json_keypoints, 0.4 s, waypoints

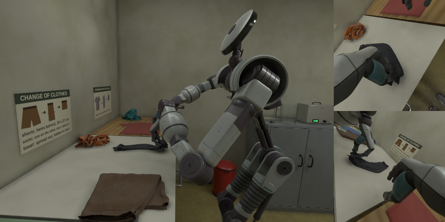R 549 -343 945, 24 25 -94, 67 65 34, 46, tips 22 25 153, 30 91 154, 6 91 154. L 515 -67 891, -27 13 -95, -85 44 30, 0, tips 23 -46 154, 32 -65 154, 6 -62 154. Base. Camera 429 1073 1291, 5 -99 -16, -100 -5 2
{"right": {"points": [520.5, -372.4, 1057.8, 527.3, -364.4, 933.8, 571.6, -321.4, 956.4], "thumb": [21.6, 24.9, 153.0], "index": [29.8, 90.8, 154.2], "middle": [5.9, 91.1, 154.4]}, "left": {"points": [547.1, -83.1, 1005.2, 506.4, -63.1, 893.7, 523.3, -71.9, 887.7], "thumb": [22.6, -46.3, 153.6], "index": [32.1, -65.5, 154.2], "middle": [6.5, -62.1, 153.8]}, "base": [0.0, 0.0, 0.000]}

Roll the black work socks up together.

{"right": {"points": [520.7, -372.3, 1057.5, 527.6, -364.1, 933.6, 571.6, -321.3, 956.1], "thumb": [21.6, 25.2, 152.9], "index": [29.5, 91.6, 154.2], "middle": [6.0, 91.4, 154.3]}, "left": {"points": [591.9, -106.4, 999.5, 526.7, -73.5, 903.8, 541.6, -81.3, 893.0], "thumb": [26.2, -83.0, 136.7], "index": [28.8, -43.8, 143.4], "middle": [6.8, -52.7, 148.2]}, "base": [0.0, 0.1, 0.000]}
